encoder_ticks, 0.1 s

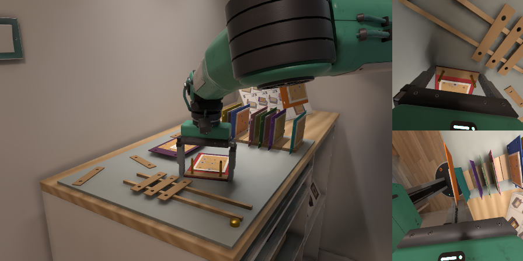R joints 109 19 -97 107 -54 83 0, 420 17 231, -31 5 -95, 94 -11 -31, 4. L joints 93 70 -110 114 84 -73 -21, 495 379 24, 0 -1 -100, 92 40 0, 110. Torso joints 639. Base. Camera 94 936 335, 59 -76 -29, -79 -61 0
3292,2264,940,3263,1428,2988,2051,4,3102,2840,800,3349,2999,1214,1810,110,639,0,0,2048

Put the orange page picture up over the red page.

3287,2264,942,3257,1439,2987,2056,0,3101,2840,800,3349,2999,1214,1810,110,639,0,0,2048
